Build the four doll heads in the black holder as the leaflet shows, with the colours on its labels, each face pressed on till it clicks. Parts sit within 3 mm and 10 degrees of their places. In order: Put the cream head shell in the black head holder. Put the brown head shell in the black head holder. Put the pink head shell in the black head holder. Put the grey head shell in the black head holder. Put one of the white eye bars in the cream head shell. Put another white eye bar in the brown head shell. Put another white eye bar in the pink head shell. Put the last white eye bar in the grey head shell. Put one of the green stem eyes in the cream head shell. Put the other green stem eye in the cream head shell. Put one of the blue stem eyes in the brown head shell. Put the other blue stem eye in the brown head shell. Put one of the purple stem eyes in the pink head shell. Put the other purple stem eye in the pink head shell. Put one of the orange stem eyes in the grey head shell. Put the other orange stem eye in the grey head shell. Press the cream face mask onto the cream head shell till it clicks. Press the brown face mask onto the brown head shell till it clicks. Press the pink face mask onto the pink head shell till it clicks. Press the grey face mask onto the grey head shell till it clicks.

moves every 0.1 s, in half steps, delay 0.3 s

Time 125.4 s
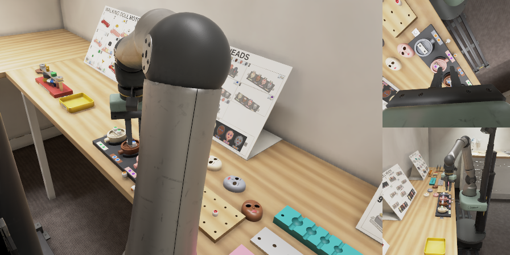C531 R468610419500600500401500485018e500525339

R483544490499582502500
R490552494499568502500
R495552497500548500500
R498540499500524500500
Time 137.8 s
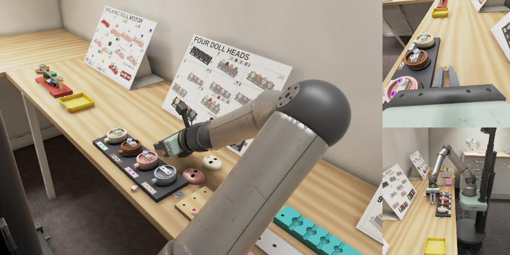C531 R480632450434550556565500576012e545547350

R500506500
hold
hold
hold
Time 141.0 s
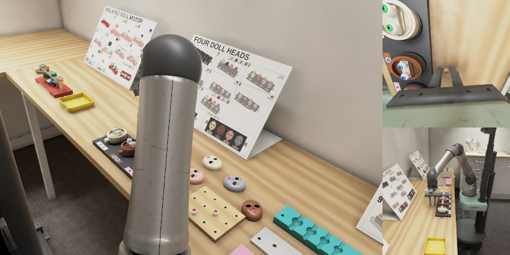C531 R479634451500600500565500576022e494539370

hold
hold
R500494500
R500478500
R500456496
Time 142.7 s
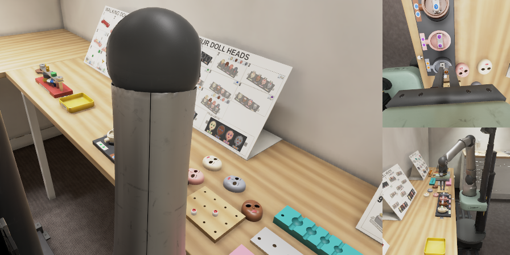C531 R490617414500600501572499569012e492523332

hold
hold
hold
hold
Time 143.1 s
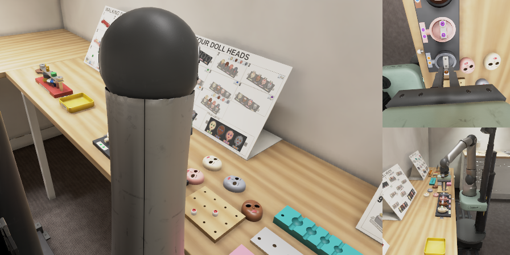C531 R491620410500600500573500569012e492523328

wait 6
R499508502
R498514503
R498514503
R500512500
R500512500
R500510500
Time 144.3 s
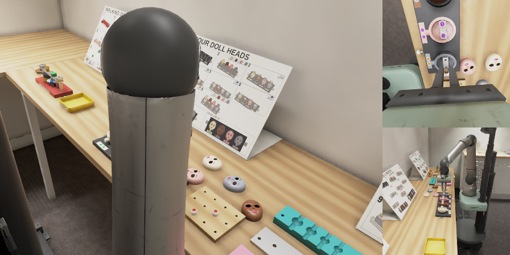C531 R491622410500600500573500569012e492523329

R500506500
hold
hold
R500500500500500500510
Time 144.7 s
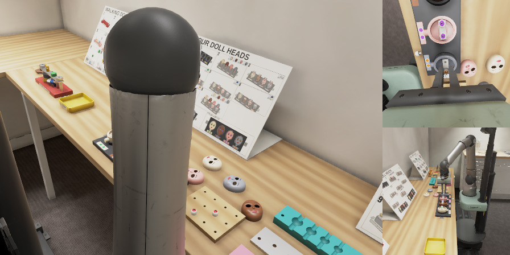C531 R491625410500600500573500569012e492523330

R500500500500500500509
hold
hold
R500498500
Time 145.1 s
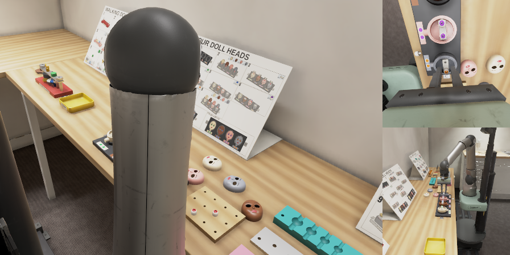C531 R491625410500600500573500569022e492523330

R500480500
R498462499500494500500
R481462493500458500500
R462470489500420500500
R458482488500408500500
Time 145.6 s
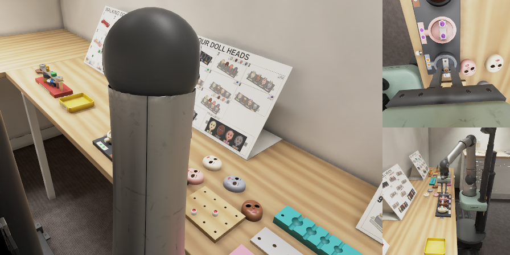C531 R491622410500600500572500569021e492523330

R461492488500408500500
R459498487499408502500
R459502487500410500500
R461508488500410500500
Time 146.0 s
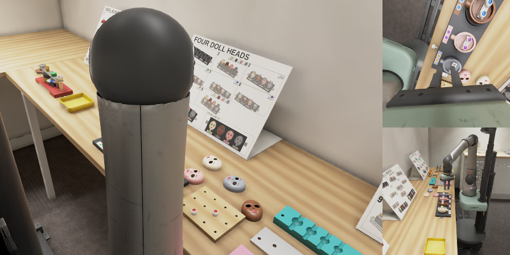C531 R484616408500600500522499597021e490522325

R462514486498412499500
R467528489500424500500
R474540493500440500500
R486536496500466500500
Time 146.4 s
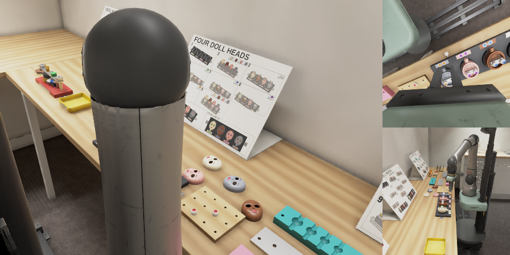C531 R475617405500600500454500589021e489522323

R495526497499488502500
R499514497
hold
hold
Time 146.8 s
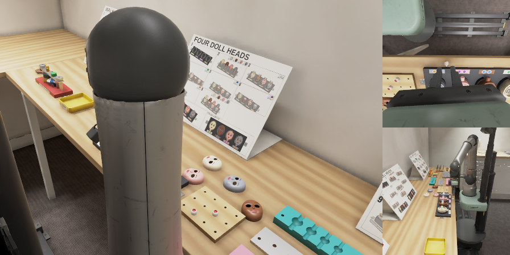C531 R470625403500600500424500565021e489522326

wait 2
R501502503519502484500
R502506504537504466500
R501506498543504461500
R502504501545502462500
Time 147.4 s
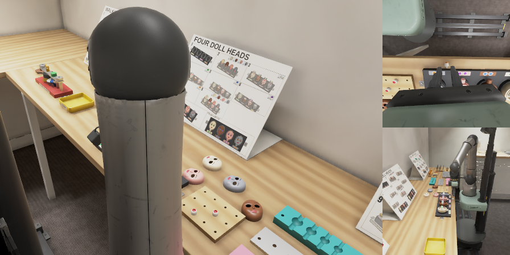C531 R470626403500600500424500565021e489523327

R500504500545502462500
R501506503541502464500
R499506506528502477500
R501510505513502489500
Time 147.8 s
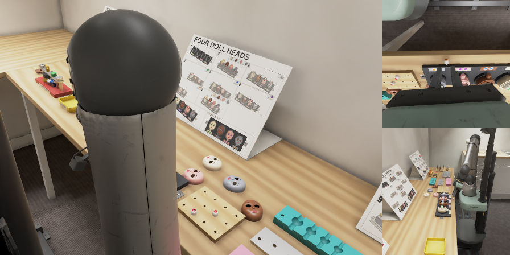C531 R470627404527592529426500567021e487522319

R503520502
R502526501501500498500
R500522500
R498518499
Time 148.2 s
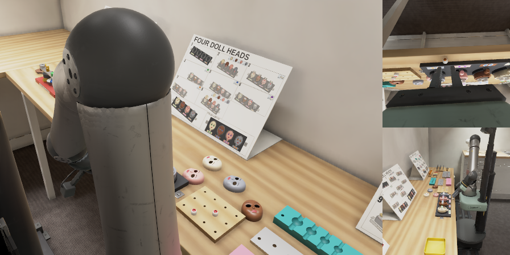C531 R470629404543577547427500568021e485522324

R500512500
hold
hold
hold
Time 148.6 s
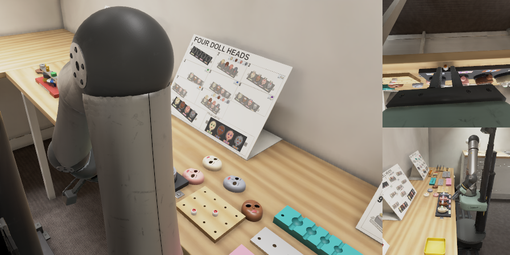C531 R470634404544576547427500568021e485523329

hold
R500500500500500500479
hold
hold
hold
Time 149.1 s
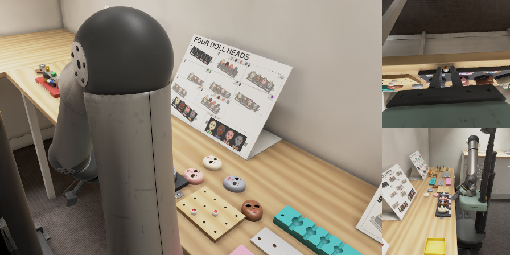C531 R470634405544576547427500568021e485523330

R500490500
R500470500
R505458503492494505500
R512458512482482515500
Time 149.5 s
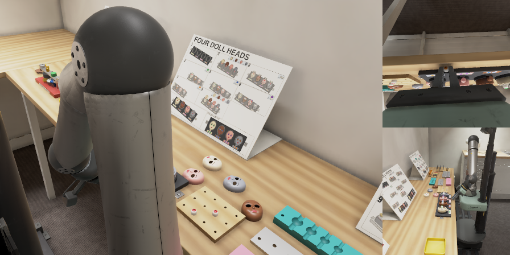C531 R470634405544577547427500568012e485523330

R516460519474472519500
R519470523470468522500
R521482527467466520500
R522490530462462519500
